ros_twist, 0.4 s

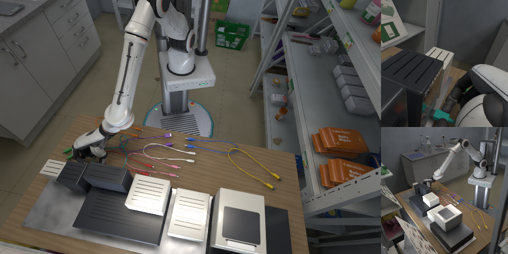R 564 -497 29, 38 -16 -91, -37 -93 1, 2, tips 26 50 155, 26 82 156, 9 64 89, -14 61 79, -31 59 72. Base. Camera 963 -202 810, -54 18 -82, 23 97 5

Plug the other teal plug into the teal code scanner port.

twist: {linear: {x: 0.011, y: -0.006, z: 0.001}, angular: {x: 0.00, y: 0.00, z: 0.00}}
gripper: {position: 0.001}
thumb: {thumb_x: 0.000, thumb_y: 0.004, thumb_z: -0.003}
index: {index_x: 0.001, index_y: -0.004, index_z: -0.005}
middle: {middle_x: 0.000, middle_y: 0.000, middle_z: 0.000}
ring: {ring_x: 0.000, ring_y: 0.000, ring_z: 0.000}
little: {little_x: 0.000, little_y: 0.000, little_z: 0.000}
cmd_vel: {linear: {x: 0.000, y: 0.000}, angular: {z: 0.000}}
